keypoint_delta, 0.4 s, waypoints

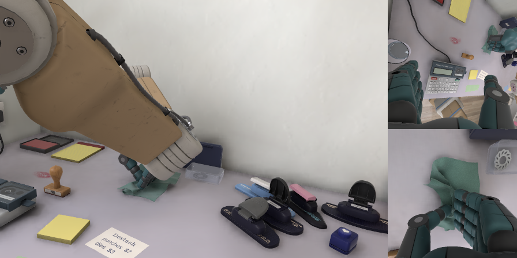R -111 398 833, 13 99 -6, 92 -14 -38, 5, tips 0 -16 178, 43 15 183, 14 15 183, -14 15 183, -43 15 183. L -528 191 736, 42 90 4, 91 -42 -2, 156, tips 0 97 180, 43 -93 183, 14 -93 183, -14 -93 183, -43 -93 183. Camera 426, 2 29 96, 100 -7 0

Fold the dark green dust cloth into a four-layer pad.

R502501499464502514506502497t500484503i500506500m500506500r500506500l500506500 L500500500
